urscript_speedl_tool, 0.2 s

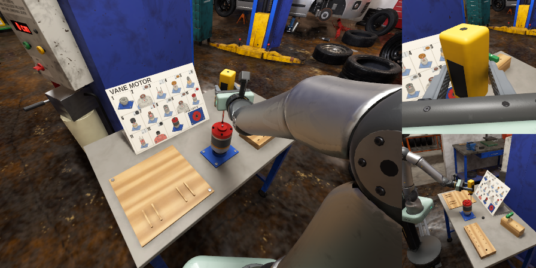R 88 341 566, -14 17 98, 99 1 14, 55. Base. Head 2 45. Camera 645, 0 71 71, 100 0 0

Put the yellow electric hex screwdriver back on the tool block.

speedl(in_tool([0.000, 0.000, 0.000, 0.00, 0.00, 0.00]), a=5)
rq_move(151)
set_base([0.000, 0.000, 0.00])
set_head([0.00, 0.00])
